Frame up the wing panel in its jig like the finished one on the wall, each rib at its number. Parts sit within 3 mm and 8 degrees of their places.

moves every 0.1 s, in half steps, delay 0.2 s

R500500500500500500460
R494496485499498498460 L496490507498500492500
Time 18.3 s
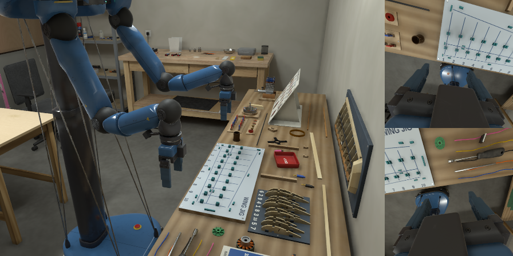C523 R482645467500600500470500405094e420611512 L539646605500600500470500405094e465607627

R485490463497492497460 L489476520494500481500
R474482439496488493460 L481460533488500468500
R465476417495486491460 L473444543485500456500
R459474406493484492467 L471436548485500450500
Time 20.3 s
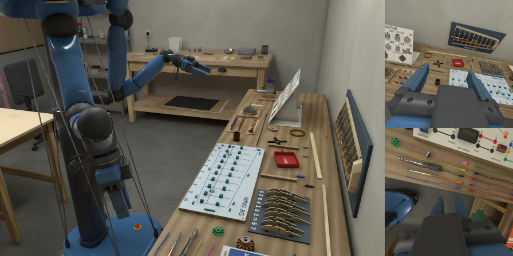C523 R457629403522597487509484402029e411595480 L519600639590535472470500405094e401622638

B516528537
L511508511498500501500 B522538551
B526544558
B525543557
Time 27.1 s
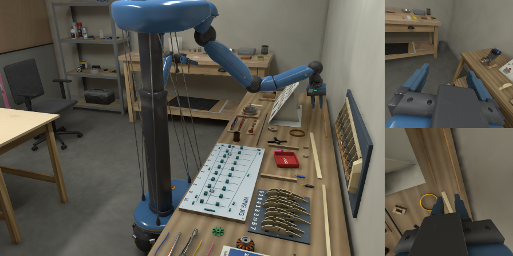C523 R671656656523597512589484458029e581620656 L499626830570534563567500426094e440645726

R500538500e500540500 L499540499e500540500
R500540500e500540500 L499542499e499540499
R499540499e500540500 L500540500e500540500
R499538499e500540500 L500536500e500540503
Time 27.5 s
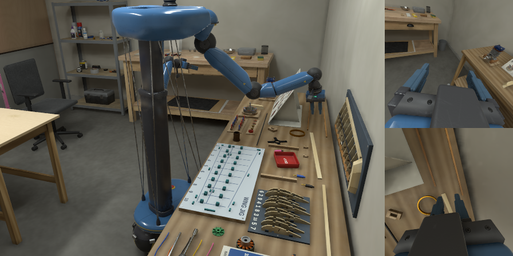C523 R671665656523597512589484458029e581628656 L499635829570534563567500426094e440654726

R500532500e500538500 L500532500e502540504
R500522500e503534500 L500524500e503538508
R500510500 Le502522507
hold
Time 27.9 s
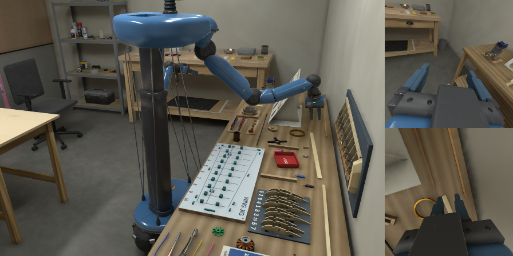C523 R671673656523597512589484458029e581637656 L499643829570534563567500426094e440663727

hold
hold
hold
hold
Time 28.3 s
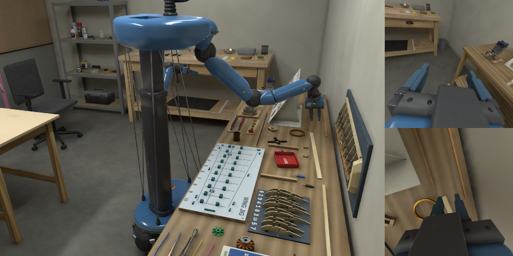C523 R671673656523597512589484458029e582640656 L499643829570534563567500426094e440666728

E488500
E461500
E429501
E406501
E403501
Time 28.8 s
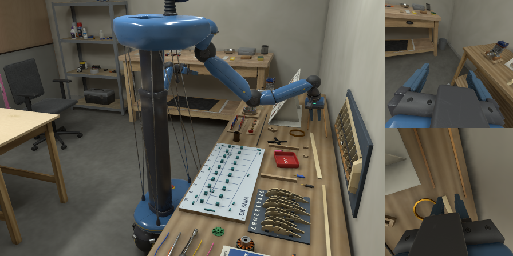C523 R671673656523597512589484458029e582640656 L499644829570534563567500426094e440666727

E421501
E452501
hold
hold
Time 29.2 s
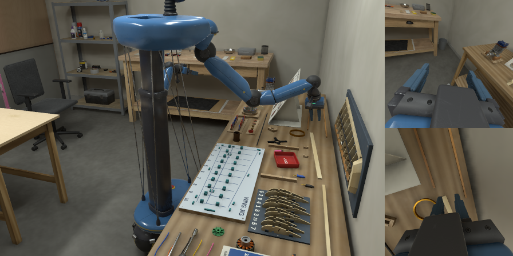C523 R671673656523597512589484458029e582640656 L499644829570534563567500426094e440666727

hold
hold
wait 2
R511502486500496498500
R525506471503490495500
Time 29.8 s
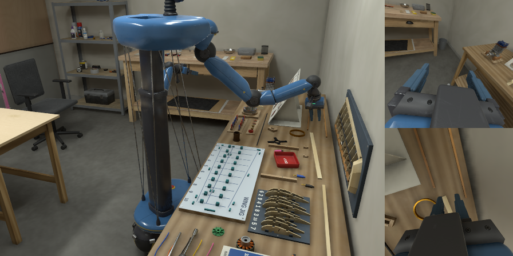C523 R671673656523597512589484458029e582640656 L499644829570534563567500426094e440666727

R538510459504486493500
R541516454504486491500
R534520469504490493500
R522524486501494496500
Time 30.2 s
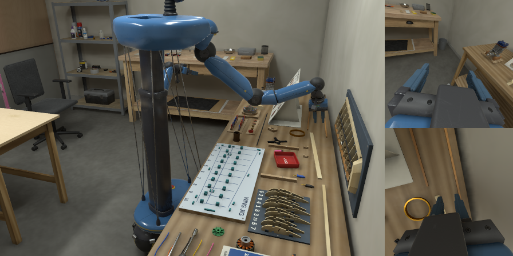C523 R676675651525596515591482464029e584636652 L499644830570534563567500426094e440666727

R513524499
R508518502
R503510503
hold
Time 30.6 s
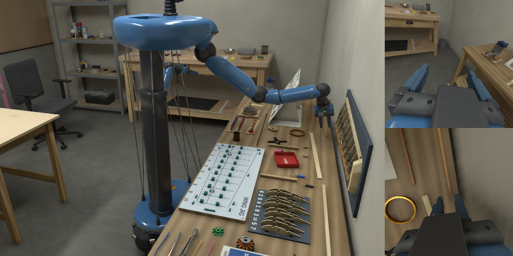C523 R682680646527595518593480468029e588632649 L499644829570534563567500426094e440666727

hold
hold
hold
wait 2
R506516501500500498484
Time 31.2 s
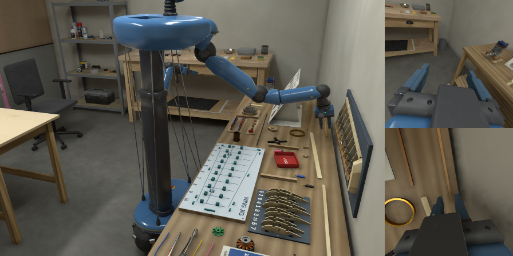C523 R682681647527595518593480468029e588632650 L499644830570534563567500426094e440666727

R511534505
R511540507
R513536507
R511528507
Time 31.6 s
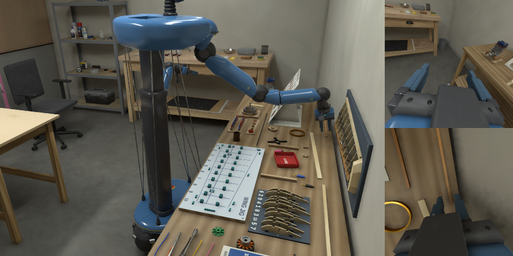C523 R684686648528594518592479468029e588631650 L499644829570534563567500426094e440666727

R505520503
hold
R500502500
R500502500500502500487
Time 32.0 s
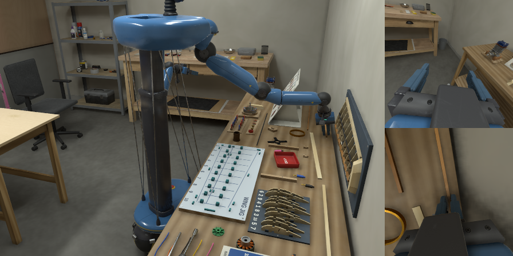C523 R686692649528594518592479468013e591627650 L499644830570534563567500426094e440666727

hold
hold
L500500500
hold
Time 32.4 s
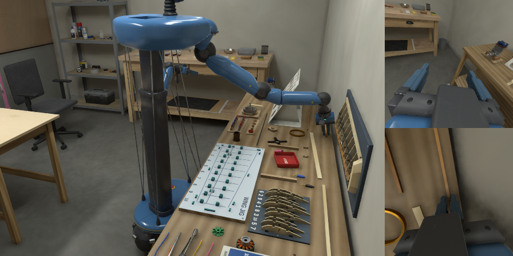C523 R686692648528594518592479467007e591627650 L499644829570534563567500426094e440666727

hold
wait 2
R498482500
R495460497
R486438491500498500500
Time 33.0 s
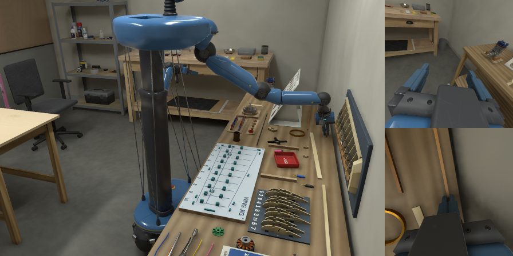C523 R685692648528594518592479467006e591627650 L499644830570534563567500426094e440666727

R476422486502498498500
R467412482507492489500
R458408476513486480500
R456410476514482476500
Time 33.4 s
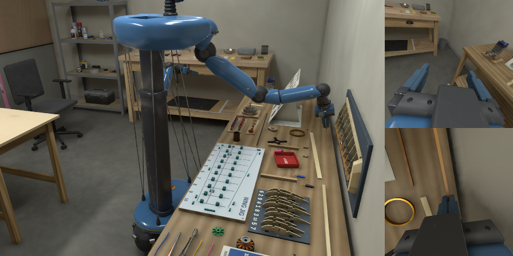C523 R682677646530594519592477469006e587632649 L499644830570534563567500426094e440666727

R458416476513482476500
R467434482511484480500
R476454488508488483500
R489478493
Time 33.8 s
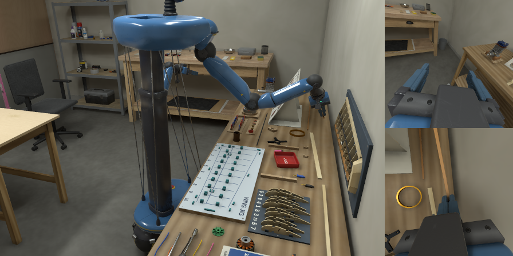C523 R673658641542585532590464477006e579640644 L499644829570534563567500426094e440666727

hold
R500500500
hold
R500498500
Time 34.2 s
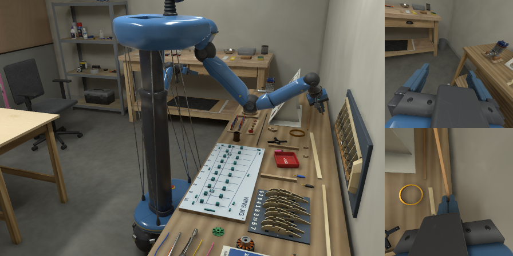C523 R671654640545582536589459480006e576642642 L499644830570534563567500426094e440666727

R500490500e500492500 L500492500e500492500
R500478500e498478500 L500478500e500478500
R500464500e500464500 L500462500e500464500
R498452500e500458498 L498452500e501460504
R498448500e502456498 L498450500e501460506
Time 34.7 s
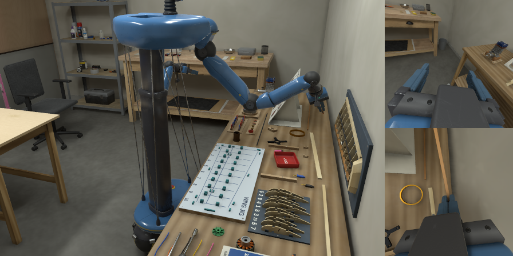C523 R671651640545582536589459480006e576640642 L499641830570534563567500426094e440664728

R500454500e502458498 L500454500e501460504
R500460500e500460500 L500460500e500460500
R500460500e498460500 L500462500e500460498
R500460500e498460500 L500462500e500460498
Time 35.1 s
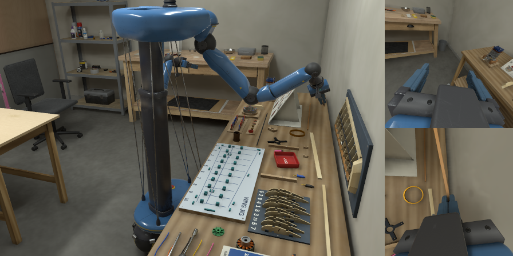C523 R670641640545582536589459480006e577630641 L499630829570534563567500426094e441655729

R500458500e500460500 L500460500e500460500
R500460500e500460500 L498460500e500460498
R500468500e496464501 L498468500e497458493
R500484500e494476501 L500484500e496468489
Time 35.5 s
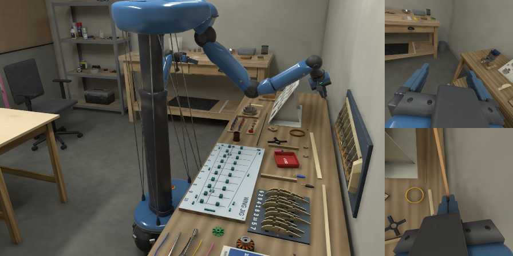C523 R670630640545582536589459480006e577619641 L499620830570534563567500426094e441644729

hold
hold
hold
hold
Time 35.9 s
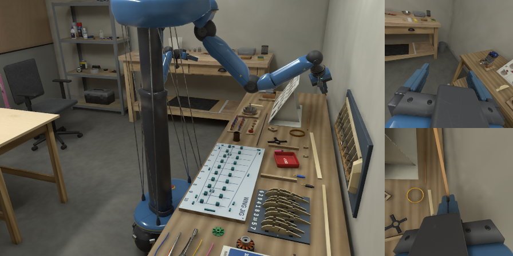C523 R670627640545582536589459480006e576615642 L499617829570534563567500426094e440639727

hold
B498499497
B491495490
B482489481
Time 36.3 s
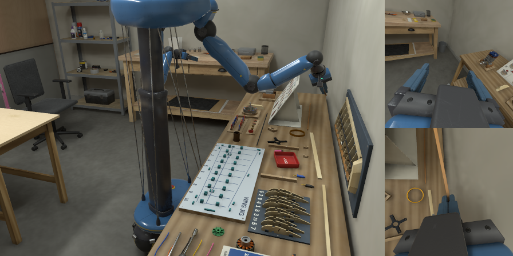C523 R671627640545582536589459480006e576616642 L499617830570534563567500426094e440640727

R498498491502500498500 B473484473
B466481466
B462479462
B460478460
